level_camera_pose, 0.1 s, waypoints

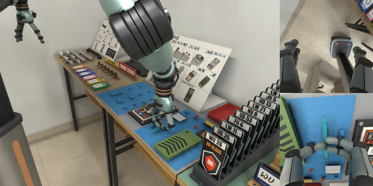R 82 487 646, 0 100 0, -56 0 83, 0, tips 0 -10 129, 12 7 130, -12 7 130. L -585 255 1110, 0 100 0, 96 0 -29, 126, tips 0 75 145, 12 -74 147, -12 -74 147. Base. Camera 1283, 0 46 89, 100 0 0
R521622412500600500444500583000t500500500i500500500m500500500 L354564527500600500596500471126t500500500i500500500m500500500 B500500500

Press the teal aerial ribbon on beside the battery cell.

R518617417500600500444500583001t500503499i500499499m500498499
